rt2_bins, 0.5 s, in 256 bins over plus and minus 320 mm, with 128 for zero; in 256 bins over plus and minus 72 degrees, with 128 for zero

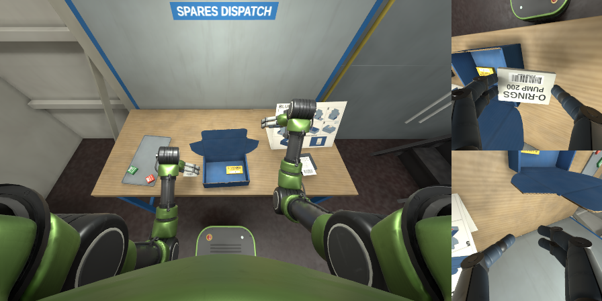R 613 -210 1088, 39 53 -75, -23 85 48, 37, tips 0 -28 145, 12 26 146, -12 26 146. L 437 195 922, 12 -42 -90, 17 90 -40, 83, tips 0 48 145, 12 -52 146, -12 -52 146. Base. Head 0 58. Camera 102 0 1668, 53 0 -85, 0 -100 0

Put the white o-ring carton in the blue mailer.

0 128 128 128 128 128 128 180 128 128 128 128 128 128 128 128 128 131 98 138 160 128 32 118 128 128 128 128 128 128 128 128 128 128 128 128 128 128
